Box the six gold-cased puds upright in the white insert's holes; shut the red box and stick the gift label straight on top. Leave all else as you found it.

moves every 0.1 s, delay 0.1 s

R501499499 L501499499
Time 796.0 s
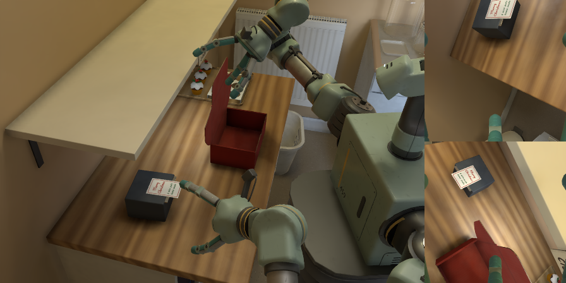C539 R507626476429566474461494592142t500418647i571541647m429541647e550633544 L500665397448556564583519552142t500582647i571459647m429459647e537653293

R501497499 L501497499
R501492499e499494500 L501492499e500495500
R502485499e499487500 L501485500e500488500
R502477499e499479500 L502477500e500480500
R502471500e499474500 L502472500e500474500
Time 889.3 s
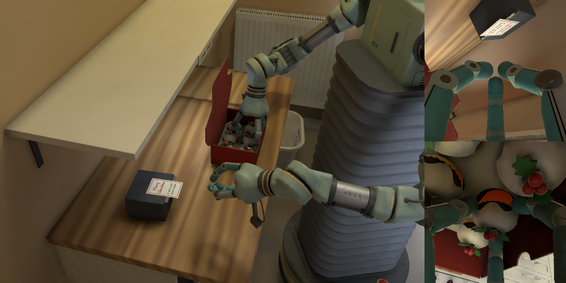C539 R534707513493596472597500474043t500470646i525514646m475515646e569674589 L505677430426550546447500415008t500512647i510494647m490495647e618651395

hold
Rt500503499i497499499m503498499
Rt500499500i500499500m500501500
Rt500498500i502500500m499501500
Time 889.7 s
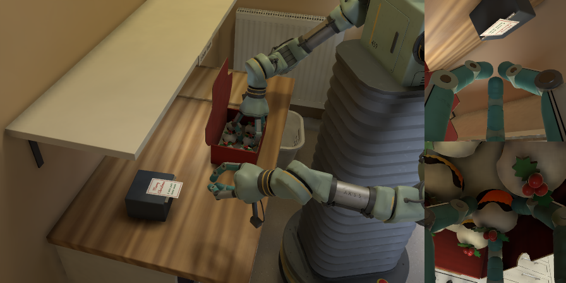C539 R534707513493596472597500474044t500469646i525514646m474515646e569674589 L505677430426550546447500415008t500512647i510494647m490495647e618651395

Rt500497500i503501500m498502500
R501498501
hold
R501493501i502502500
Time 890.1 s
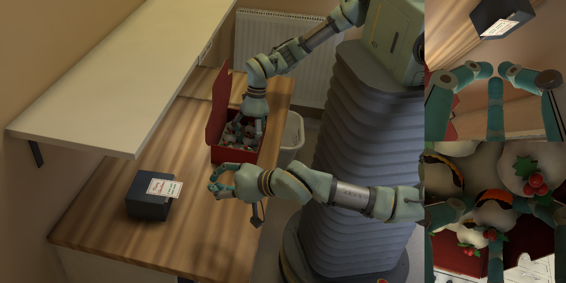C539 R534707513493596472597500474048t500466646i527514645m472517646e569674589 L505677430426550546447500415008t500512647i510494647m490495647e618651395

R501485501
R501471501
R501458501i500502500
R503451501497502499500i500501500
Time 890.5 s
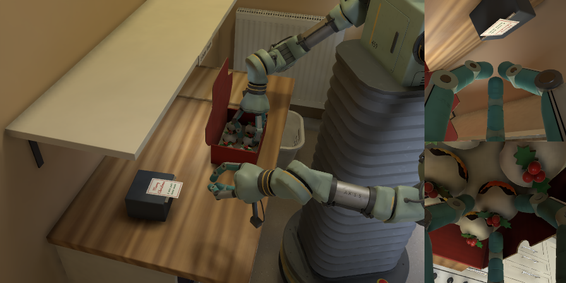C539 R534700513493596472597500474050t500466646i528516646m472517646e565669589 L505677430426550546447500415008t500512647i510494647m490495647e618651395

R506451501493506496500i500501501m499500500e482476508
R510458500489509492500i501501501e491486510
R512466499486512490500
R514473499484513489500
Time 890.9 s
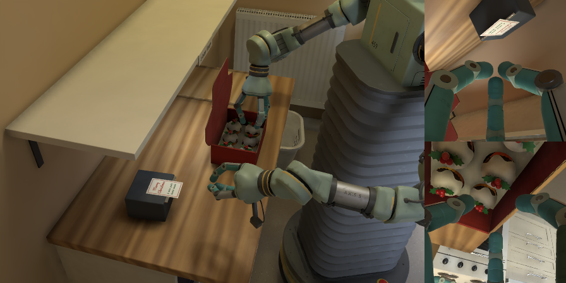C539 R536686512496593463594491467051t500466646i529517646m471517646e560663593 L505677430426550546447500415008t500512647i510494647m490495647e618651395

R514477499483514489500
R514479499483514489500
R514479499483514489500
R513481499484512490500
